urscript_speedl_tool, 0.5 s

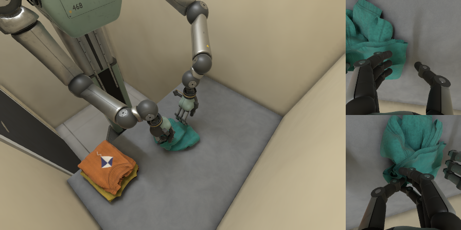R -39 701 359, 26 97 3, 70 -21 68, 0, tips 0 -5 144, 23 -1 144, 0 12 150, -23 -6 144. L 63 711 480, -2 99 -15, 73 11 67, 50, tips 0 35 145, 23 -33 146, 0 -33 147, -23 -33 146. Base. Camera 785, -1 82 57, 100 2 0

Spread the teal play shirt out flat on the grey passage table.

speedl(in_tool([0.012, 0.000, 0.017, -0.02, 0.00, 0.01]), a=5) # right
rq_move(255) # right
set_thumb([0.000, 0.000, 0.000]) # right
set_index([0.000, 0.000, 0.000]) # right
set_middle([0.000, 0.000, 0.000]) # right
set_ring([0.000, 0.000, 0.000]) # right
speedl(in_tool([0.011, 0.000, 0.037, -0.03, 0.04, 0.02]), a=5) # left
rq_move(153) # left
set_thumb([0.000, 0.000, 0.000]) # left
set_index([0.000, 0.000, 0.000]) # left
set_middle([0.000, 0.000, 0.000]) # left
set_ring([0.000, 0.000, 0.000]) # left
set_base([0.000, 0.000, 0.000])
